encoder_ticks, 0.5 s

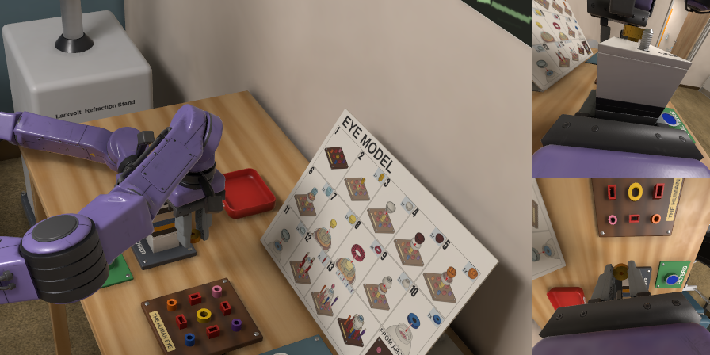R joints 105 27 76 76 -42 -105 -21, 584 -128 93, 0 0 -100, -98 -19 0, 26. L joints 49 29 122 80 122 56 -99, 555 -42 67, 2 -100 -7, -100 -2 0, 54. Torso joints 638. Camera 229 -1090 998, 36 71 -60, 91 -41 6
3241,2353,2912,2908,1567,856,1805,26,2605,2379,3432,2963,3439,2688,918,54,638

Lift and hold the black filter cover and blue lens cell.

3170,2352,2870,2915,1472,977,1867,14,2604,2380,3432,2965,3439,2686,919,44,638
